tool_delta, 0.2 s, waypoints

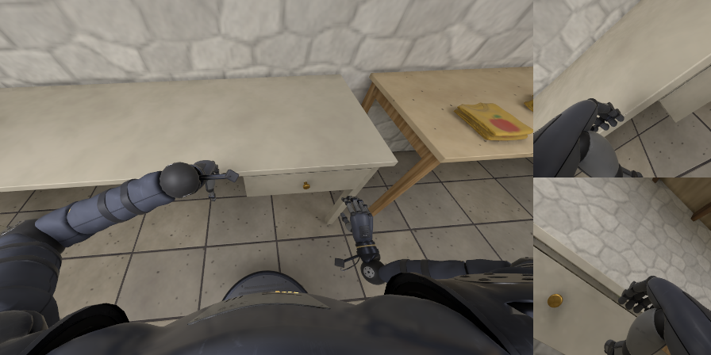R 298 626 297, -8 50 86, -4 -87 50, 56, tips 15 11 125, 21 82 125, 4 82 125, -12 83 122, -28 85 110. L -172 493 316, 0 100 3, 9 3 -100, 79, tips 15 0 124, 21 -94 125, 4 -94 126, -13 -95 122, -27 -94 107. Base. Head -5 55. Camera 1354, 0 82 57, 100 0 0

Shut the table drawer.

done
